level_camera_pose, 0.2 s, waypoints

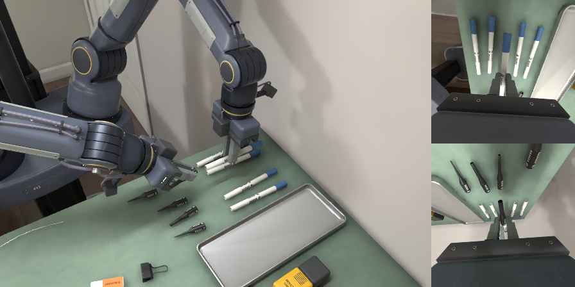R -66 634 561, 60 72 36, -52 0 85, 14. L 27 641 619, -9 99 -6, 52 -1 -85, 11. Camera 728, -1 70 72, 100 1 0
R484658390560572536448500585014 L507660405491599494552499415011

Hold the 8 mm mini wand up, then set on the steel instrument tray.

R486659392560572536448500585000 L506658404491599494552500415000
